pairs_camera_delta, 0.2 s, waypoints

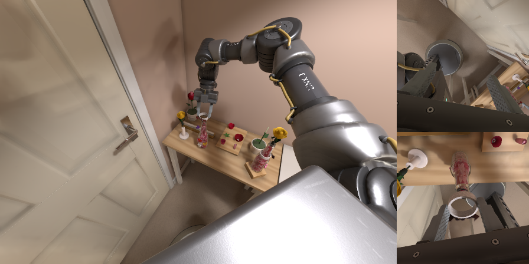R 29 -93 685, -8 83 55, 96 22 -19, 48. L -320 77 45, -8 61 79, 2 -79 62, 87. Base. Head -25 48. Camera 716, 0 -67 -74

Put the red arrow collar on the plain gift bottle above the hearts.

R: position x=+1 y=+11 z=+12 rotation rx=+0.0 ry=+0.3 rz=+0.4 grip=-4 | L: position x=+1 y=+0 z=+0 | base forward=+0 left=+0 turn_left=+0.0
